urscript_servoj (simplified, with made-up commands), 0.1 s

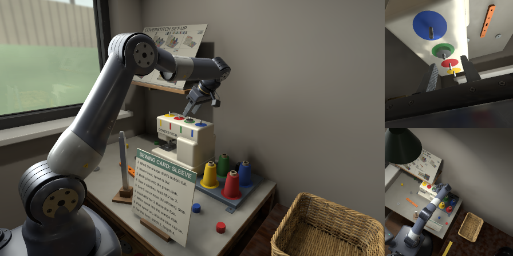R joints 6 41 51 34 90 -97, 614 67 280, 2 56 -83, -100 1 -2, 48. Torso joints 421. Base. Camera -62 -491 520, 73 59 -33, 64 -77 4
servoj([0.1077, 0.7209, 0.8946, 0.5986, 1.5761, -1.6912])
rq_move(144)
set_torso([0.421])
set_base([0.000, 0.000, 0.0000])

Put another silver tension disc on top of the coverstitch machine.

servoj([0.1046, 0.6331, 0.9979, 0.5801, 1.5393, -1.6897])
set_base([0.000, 0.000, 0.0001])
